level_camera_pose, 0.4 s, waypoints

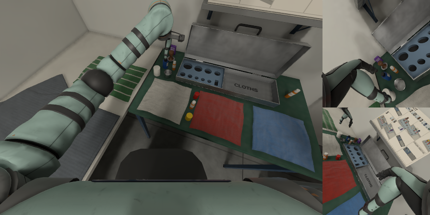R 456 218 165, 0 100 0, 0 0 100, 81, tips 13 -10 103, 18 89 104, 3 90 105. L 29 346 498, 0 100 -1, -21 -1 -98, 69, tips 13 0 105, 17 -79 107, 4 -83 105. Base. Head 0 54. Camera 541, 0 88 47, 100 0 0
R614554291500600500500500600081t500500500i500500500m500500500 L507586374500600499479499402069t500500500i500500500m500500500 B500500500 E500500

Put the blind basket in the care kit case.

R614555291500600500500500600081 L510603379500600500474500403069t500502499i500496498m500503500 E500499
